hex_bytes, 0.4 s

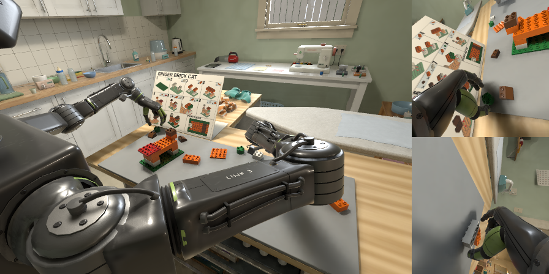R 299 447 455, 35 64 -68, 89 1 46, 53, tips 15 0 124, 15 93 125, 6 44 75, -10 40 66, -21 39 59. L -279 432 900, 3 100 -1, -100 3 4, 45, tips 15 -17 125, 24 -77 125, 7 -77 125, -10 -40 66, -21 -39 60. Base. Camera 490, -3 51 86, 100 6 0

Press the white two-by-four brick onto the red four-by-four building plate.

8827C784F80380E7FF71580080080080080080080080080080080080080080080080080080080080080088D800800800800800800800800800800800800800800800800800800
